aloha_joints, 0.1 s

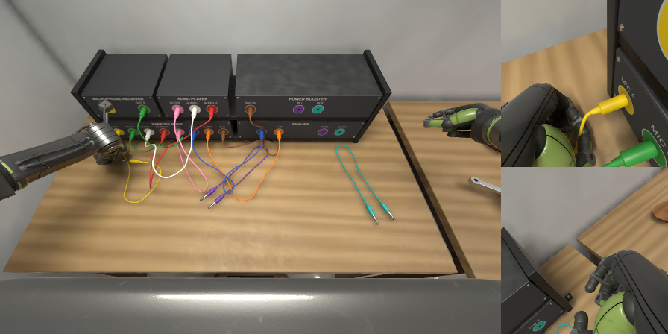R joints 73 99 -84 120 -129 38 -62, 462 -430 262, 54 52 -66, 56 -81 -18, 14, tips 17 26 106, 17 67 108, 6 43 74, -10 40 66, -22 39 59. L joints 57 58 -85 82 37 -64 144, 534 454 25, 41 -16 -90, 0 -99 17, 0, tips 17 -39 106, 20 -49 107, 6 -44 71, -10 -40 63, -21 -39 57. Torso joints 445. Base. Head 0 58. Camera 91 0 639, 52 0 -85, 0 -100 0
[0.991, 1.016, -1.488, 1.424, 0.637, -1.119, 2.508, 0.00, 0.017, -0.039, 0.106, 0.020, -0.049, 0.107, 0.006, -0.044, 0.071, -0.010, -0.040, 0.063, -0.021, -0.039, 0.057, 1.281, 1.727, -1.470, 2.096, -2.244, 0.658, -1.083, 0.15, 0.017, 0.026, 0.106, 0.017, 0.067, 0.108, 0.006, 0.043, 0.074, -0.010, 0.040, 0.066, -0.022, 0.039, 0.059, 0.445, 0.000, 0.000, 0.000, 0.002, 1.017]

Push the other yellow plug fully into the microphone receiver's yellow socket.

[0.979, 1.056, -1.485, 1.455, 0.636, -1.107, 2.507, 0.00, 0.019, -0.045, 0.104, 0.021, -0.044, 0.104, 0.006, -0.044, 0.069, -0.010, -0.041, 0.060, -0.020, -0.040, 0.055, 1.281, 1.727, -1.470, 2.096, -2.244, 0.658, -1.083, 0.15, 0.017, 0.027, 0.107, 0.017, 0.067, 0.108, 0.006, 0.044, 0.074, -0.010, 0.041, 0.066, -0.021, 0.039, 0.060, 0.445, 0.000, 0.000, 0.000, 0.002, 1.017]
